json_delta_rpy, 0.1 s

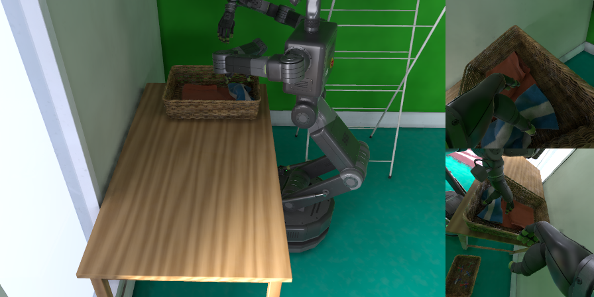R 515 -294 242, 0 -8 -100, -3 100 -8, 55, tips 15 12 125, 21 82 126, 4 82 126, -13 82 122, -27 84 109. L 388 -118 101, 0 -8 -100, -93 -36 3, 96, tips 15 12 123, 21 -101 126, 4 -106 125, -13 -107 122, -28 -103 103. Base. Camera -276 1598 1080, 32 -72 -62, -92 -40 0

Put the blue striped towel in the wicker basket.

{"right": {"grip": 0.58}, "left": {"position": {"x": 0.0, "y": -1.3, "z": -2.7}, "rotation": {"roll": -0.1, "pitch": -0.6, "yaw": 0.5}}}
